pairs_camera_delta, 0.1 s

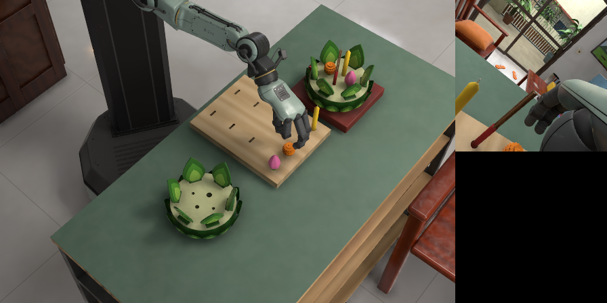R 169 -46 1728, 5 76 65, 63 49 -61, 60, tips 19 16 149, 31 96 150, 8 95 150, -13 48 80. Base. Camera 1480, -1 -58 -81

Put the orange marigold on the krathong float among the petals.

position x=+0 y=+6 z=+5 grip=-4 thumb thumb_x=+0 thumb_y=+4 thumb_z=+0 index index_x=+0 index_y=-3 index_z=+0 middle middle_x=+0 middle_y=-4 middle_z=+0 ring ring_x=+0 ring_y=+1 ring_z=+0
